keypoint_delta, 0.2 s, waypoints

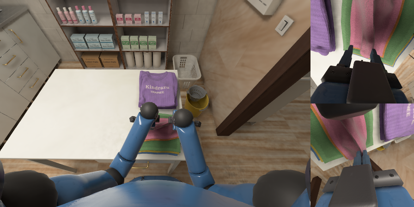R 112 657 337, 2 92 40, 4 -40 92, 7. L -23 686 343, 1 97 23, -3 23 -97, 55. Base. Head 0 55. Camera 1582, 0 82 57, 100 0 0

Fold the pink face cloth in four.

R503507506500501493500507486 L501504505500500484500505495 B500500500 E497500
